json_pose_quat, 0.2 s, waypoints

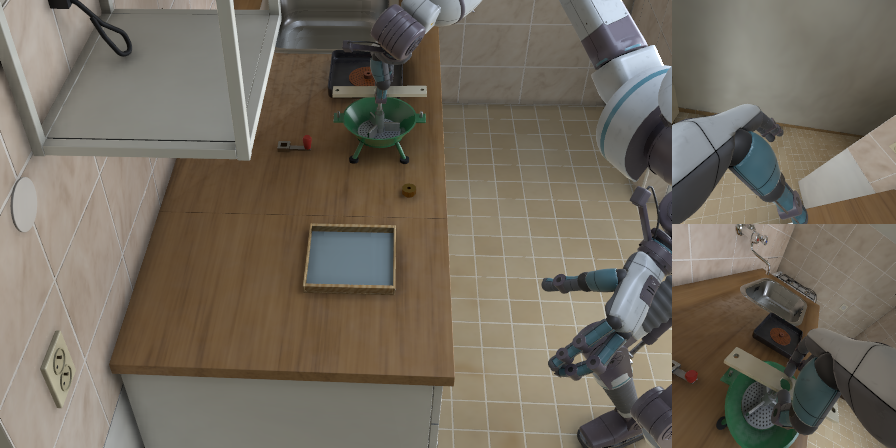R 539 -575 148, 5 -2 -100, -45 -89 -1, 14, tips 25 33 134, 26 80 135, 9 55 79. L 621 198 220, 67 -46 -58, -45 -88 17, 119, tips 21 14 152, 30 -130 154, 6 -130 154. Base. Camera 1248 832 1216, -28 -67 -68, -91 41 -3
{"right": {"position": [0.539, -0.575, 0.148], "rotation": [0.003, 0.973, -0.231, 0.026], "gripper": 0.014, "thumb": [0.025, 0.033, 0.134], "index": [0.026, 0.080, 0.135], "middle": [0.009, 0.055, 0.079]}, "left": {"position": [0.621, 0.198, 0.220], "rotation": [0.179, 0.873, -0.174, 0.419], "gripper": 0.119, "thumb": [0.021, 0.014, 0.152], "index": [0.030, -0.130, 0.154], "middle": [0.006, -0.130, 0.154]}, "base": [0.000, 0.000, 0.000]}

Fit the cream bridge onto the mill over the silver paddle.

{"right": {"position": [0.535, -0.578, 0.143], "rotation": [0.006, 0.972, -0.232, 0.023], "gripper": 0.000, "thumb": [0.025, 0.044, 0.129], "index": [0.028, 0.066, 0.129]}, "left": {"position": [0.622, 0.199, 0.219], "rotation": [0.178, 0.873, -0.173, 0.419]}}
